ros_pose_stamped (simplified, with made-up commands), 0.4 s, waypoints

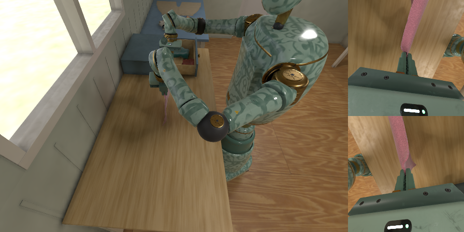R 492 -94 278, 0 26 -97, 100 -7 -2, 3. L 498 143 281, 1 -26 -97, -100 -8 1, 3. Base. Camera 419 716 813, 3 -63 -77, -100 -8 2
right_pose: {position: {x: 0.4925, y: -0.0942, z: 0.2780}, orientation: {x: -0.727, y: -0.674, z: -0.087, w: 0.098}}
right_gripper: {position: 0.0030}
left_pose: {position: {x: 0.4981, y: 0.1433, z: 0.2806}, orientation: {x: 0.731, y: -0.670, z: 0.092, w: 0.094}}
left_gripper: {position: 0.0027}
base: {forward: 0.0000, left: 0.0000, turn_left: 0.000}

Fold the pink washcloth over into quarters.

right_pose: {position: {x: 0.4228, y: -0.0943, z: 0.2434}, orientation: {x: -0.727, y: -0.674, z: -0.085, w: 0.098}}
right_gripper: {position: 0.0000}
left_pose: {position: {x: 0.4286, y: 0.1450, z: 0.2457}, orientation: {x: 0.728, y: -0.673, z: 0.088, w: 0.097}}
left_gripper: {position: 0.0000}
base: {forward: 0.0000, left: -0.0001, turn_left: 0.000}
